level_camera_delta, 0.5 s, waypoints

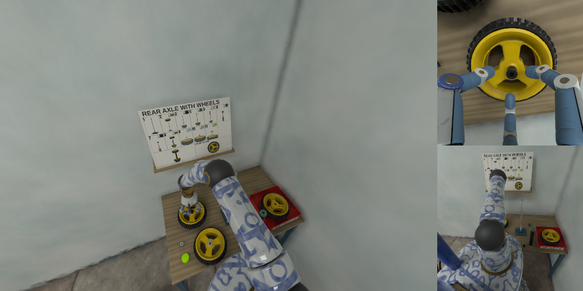R -159 863 475, 1 100 0, -92 1 38, 52, tips 0 -34 146, 29 17 147, -30 17 146. Base. Camera 1572, 0 63 78, 100 0 0

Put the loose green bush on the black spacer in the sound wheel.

R610344562500500500502i501501500m499500500 B500500500
